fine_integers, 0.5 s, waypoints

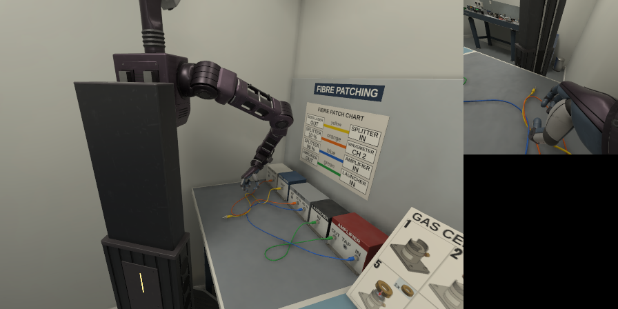R 260 -296 87, -39 -24 -89, -49 87 -2, 13, tips 14 21 90, 14 58 91, 5 36 62, -8 34 55, -18 33 50. Base. Camera -603 -404 576, 92 21 -34, 23 -97 1
25997,-29569,8653,6758,-25978,1910,1308,1403,2138,9039,1417,5766,9129,549,3646,6226,-818,3394,5545,-1768,3316,4970,0,0,0

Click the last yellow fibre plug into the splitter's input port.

22451,-26802,8049,-1012,-26553,-279,1342,1405,2122,9045,1385,5748,9118,550,3648,6237,-823,3375,5500,-1835,3309,4918,10,-17,-2
